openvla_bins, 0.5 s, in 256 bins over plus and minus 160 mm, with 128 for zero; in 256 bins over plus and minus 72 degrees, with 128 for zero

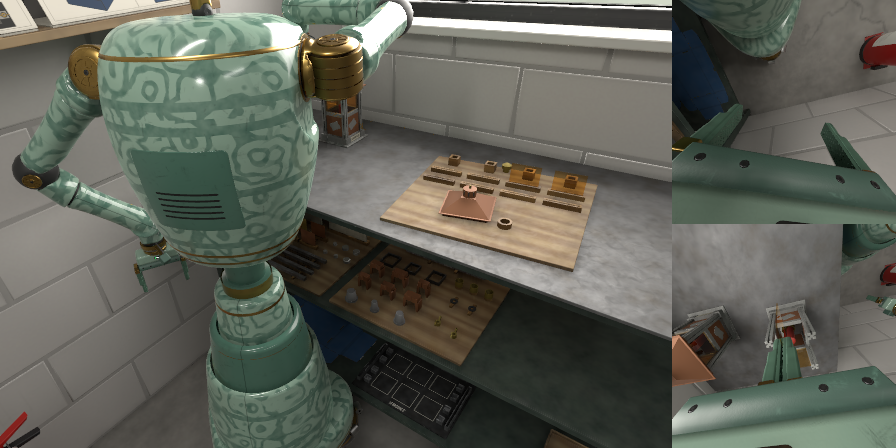R -111 -399 1326, -3 80 60, -60 46 -65, 1. L -510 172 1359, 5 84 55, -91 27 -33, 110. Base. Camera 1497, -6 -84 -54

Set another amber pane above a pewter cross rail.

78 117 140 128 129 128 0 128 128 128 128 128 128 255 128 128 128
